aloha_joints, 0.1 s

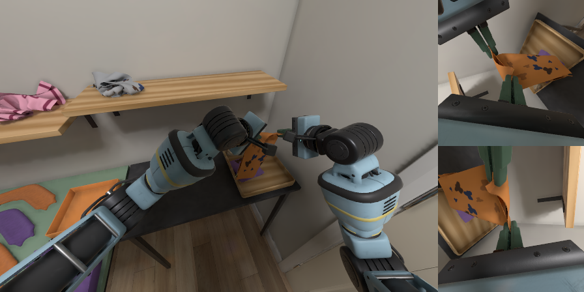R joints 54 19 -9 125 26 -88 -79, 575 -212 299, 83 26 -50, 48 13 87, 3. L joints 80 0 -51 101 28 -81 -78, 551 -122 299, 60 -54 -59, -25 58 -78, 3. Torso joints 438. Base. Head 0 42. Camera 180 -1 596, 74 0 -67, 0 -100 0
[1.391, 0.002, -0.892, 1.758, 0.490, -1.413, -1.368, 0.02, 0.936, 0.336, -0.163, 2.183, 0.458, -1.542, -1.378, 0.03, 0.438, 0.000, 0.000, 0.000, 0.000, 0.733]

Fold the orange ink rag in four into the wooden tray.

[1.391, 0.005, -0.891, 1.760, 0.491, -1.413, -1.368, 0.03, 0.938, 0.334, -0.166, 2.182, 0.455, -1.543, -1.377, 0.03, 0.438, -0.001, -0.003, -0.062, 0.001, 0.733]
